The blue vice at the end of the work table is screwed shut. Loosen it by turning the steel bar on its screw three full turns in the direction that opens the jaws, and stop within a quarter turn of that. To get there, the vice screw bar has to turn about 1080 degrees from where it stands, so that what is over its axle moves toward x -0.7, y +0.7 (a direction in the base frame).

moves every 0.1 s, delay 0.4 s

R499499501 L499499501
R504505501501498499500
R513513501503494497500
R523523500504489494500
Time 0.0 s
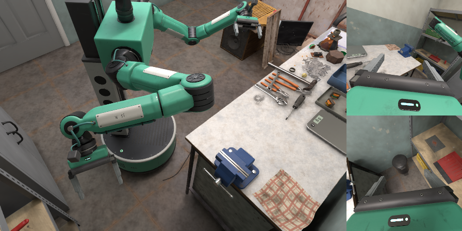C553 R444676309527573438407504463110e517628367 L596669503493507401401492506110e531722583

R531530499505486492500
R536533499506484492500
R539533498506483492460
R539531498505483491460
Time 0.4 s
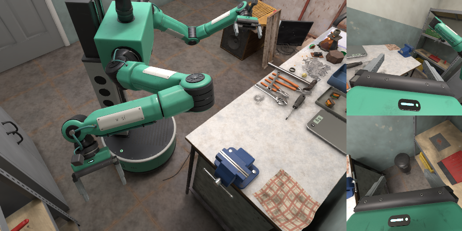C553 R448680309533574442410508458110e517628367 L596669503493508401401492506110e532722583

R540531498505483491460
R540530498505483492460e491493494
R543529498504483492460e487488493
R543527499504483492460e490496492
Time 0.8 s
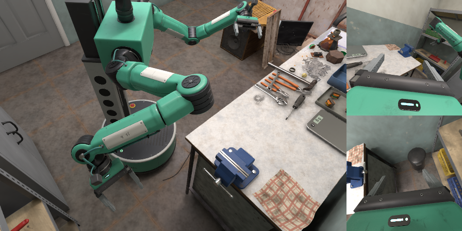C553 R464695308554573459424522439091e515628366 L597669503493508401401492506110e532722583

R544526499504483492500
R545525499503483492500
R545524501503483491500
R545523503503483491500
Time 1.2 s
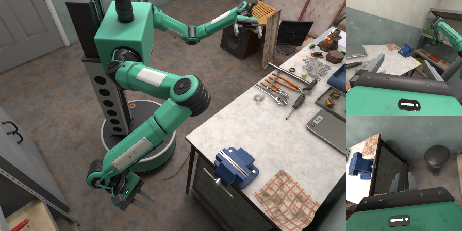C553 R482708307571567479445535424011e511625362 L596669503493508401401492506110e532722583

R545522503502484492500
R546520504502484492500
R546519506502483492500
R547518508501483491500
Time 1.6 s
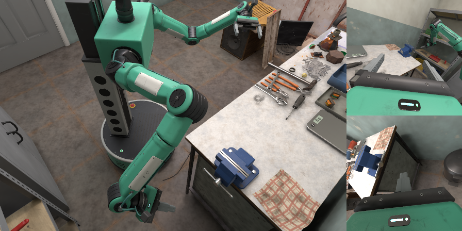C553 R504721306582557505474546415000e508632356 L596669503493508401401492506110e532722583

R547517509501483491500
R543514510501485492500
R534510509501488494500
R521505507500492496500
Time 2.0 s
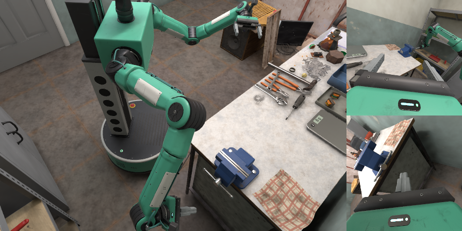C553 R522729308584548525498549413000e508638354 L596669503493508401401492506110e532722583

R508501503
R500499501
hold
hold
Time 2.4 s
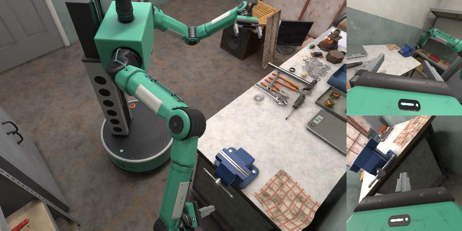C553 R539735311582538543522550416000e508647352 L597669503493508401401492506110e532722583

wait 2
R499497502
hold
R499498501
hold
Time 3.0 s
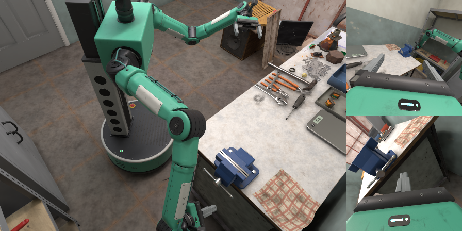C553 R540735312581537544523549416000e508649352 L596669503493508401401492506110e531722583

hold
R511500513
R524501525
R530500530
R527500528
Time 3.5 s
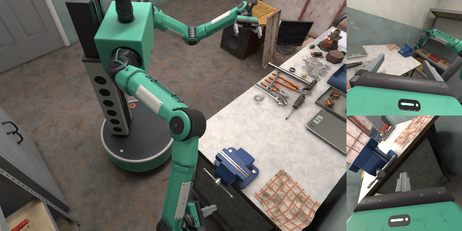C553 R540735312581537544523549416000e509648352 L596669503493508401401492506110e532722583

R521500521
R515499514
R507498507
hold
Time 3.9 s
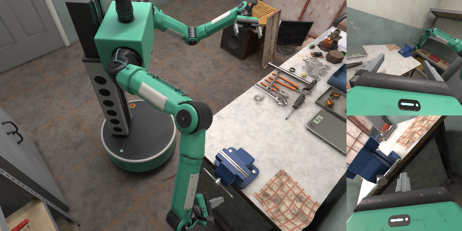C553 R550736321582537544523549416000e514646357 L597669503493507401401492506110e532722583

hold
hold
R503488498
R505475496
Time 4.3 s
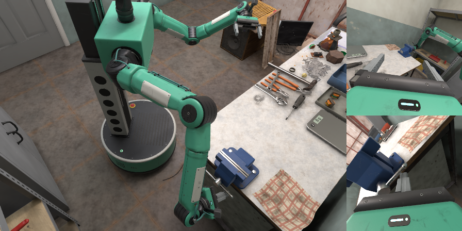C553 R555736326581537544523549416000e518644362 L596669503493508401401492506110e532722583

R501459501
R494447509
R482450524
R471465536
R465487542
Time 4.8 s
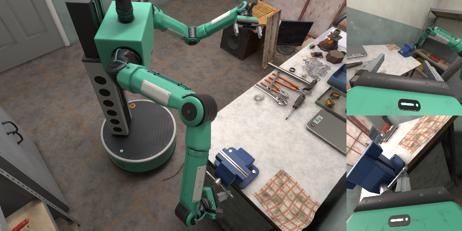C553 R556732325581538544523549416000e518641362 L597669503493508401401492506110e531722583

R464509543
R471532534
R480547522
R494554504
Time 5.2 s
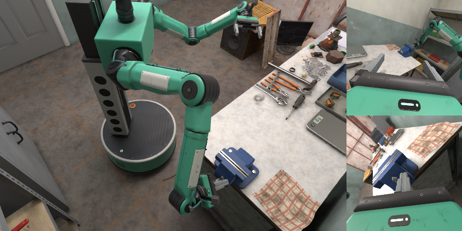C553 R547714335582538543522549415000e518623372 L597669503493508401401492506110e531722583

R507552488
R521540472
R529524462
R534501457
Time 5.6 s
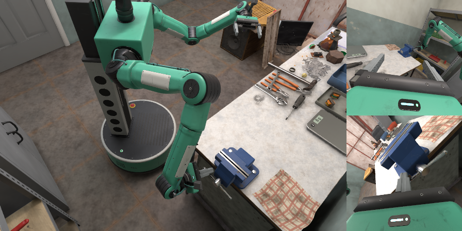C553 R538728347582537544523549416000e519634367 L596669503493507401401492506110e531722583

R532481458
R524460470
R514446483
R500441501
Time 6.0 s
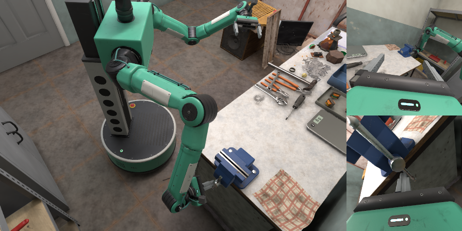C553 R547742335581537545524550416000e518646361 L596669503493507401401492506110e531722583

R486447518
R474462533
R466479542
R464503543
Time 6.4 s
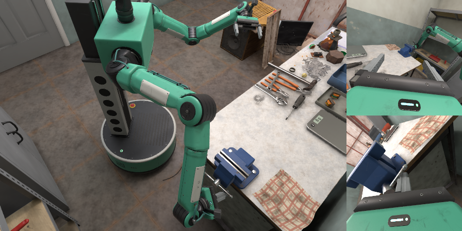C553 R554729324581538545523550416000e517639362 L597669502493508401401492506110e532722583

R468525538
R478544524
R490553509
R504553492
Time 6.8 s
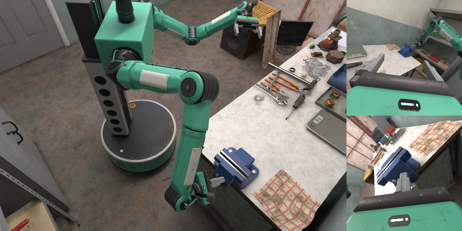C553 R545715335582538543522549415000e517623370 L597669503493508401401492506110e532722583

R517545477
R527527464
R533508457
R532485458
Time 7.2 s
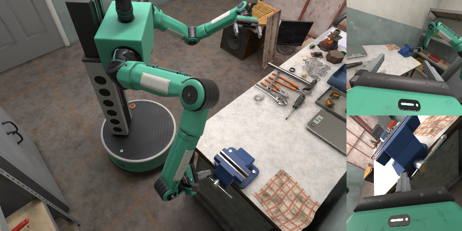C553 R537730345582537544523549416000e518633366 L596669503493507401401492506110e531722583

R527465466
R515449481
R503441497
R488445516
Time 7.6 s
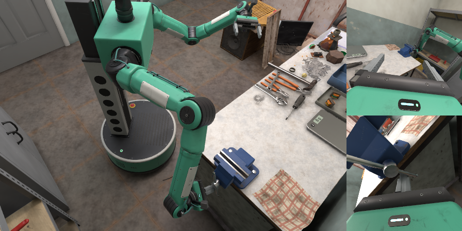C553 R547742333581537545524550416000e517646360 L596669503493507401401492506110e531722583

R476456530
R468477540
R464497544
R467522539
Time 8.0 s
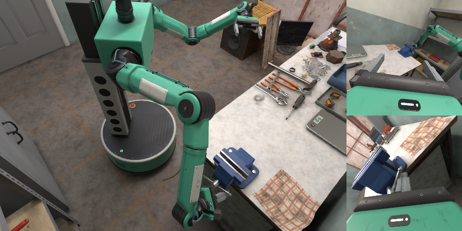C553 R553725323581538544523549416000e515635362 L597669502493508401401492506110e532722583

R475539528
R488552512
R500556497
R515547479
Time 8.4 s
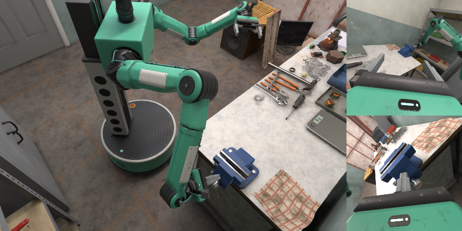C553 R540716340582538543523549416000e516624369 L596669503493507401401492506110e531722583

R525532466
R532511459
R533494457
R526481468
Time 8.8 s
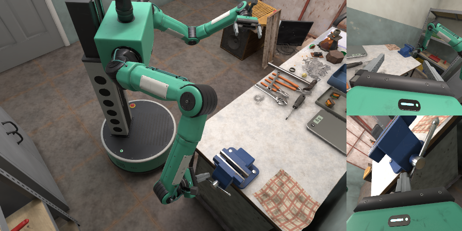C553 R537734343582537544523549416000e517636363 L596669503493507401401492506110e531722583

R515476481
R507483492
R503492498
hold
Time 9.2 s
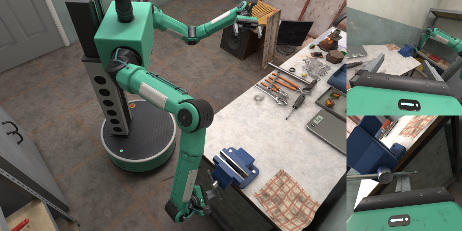C553 R548741328581537545524550416000e515646358 L596669503493508401401492506110e532722583

R500498501
R499499500
R493501496
R485503489
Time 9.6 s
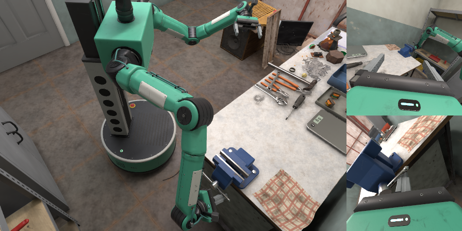C553 R552735323581537544523549416000e514643358 L597669503493508401401492506110e532722583

R476501481
R468497475500500500540
R463493470500500500540
R462489470500500500540
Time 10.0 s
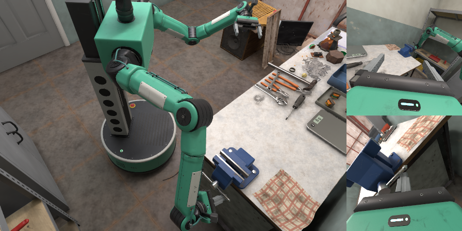C553 R551735322581538544523549416000e514643358 L597669503493508401401492506110e532722583

R467487474500500500540
R475488481500500500540
R486492490500500500540
R495496497500500499528
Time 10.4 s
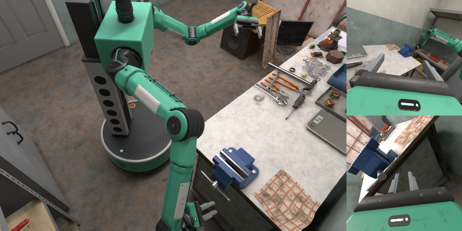C553 R535733308581538544523549416042e504647349 L596669503493508401401492506110e531722583

hold
R500499501500500500500
hold
hold
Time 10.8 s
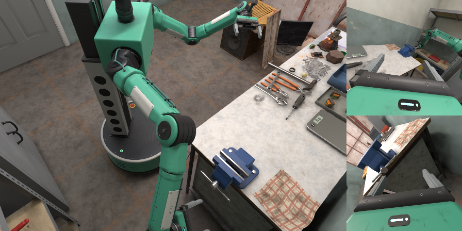C553 R528730303581537545523550416110e500647346 L596669503493508401401492506110e531722583

hold
hold
hold
hold
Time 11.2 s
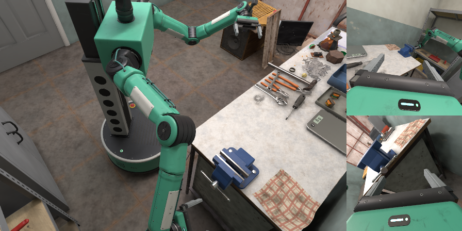C553 R529730303581537545523550416110e500647346 L596669503493508401401492506110e532722583

hold
hold
hold
hold
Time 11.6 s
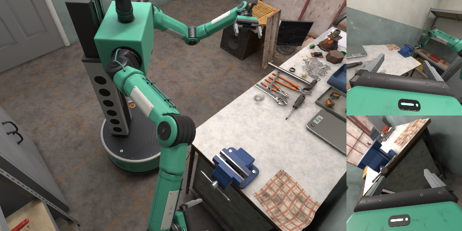C553 R529730303581537545523550416110e500647346 L596669503493508401401492506110e532722583

done
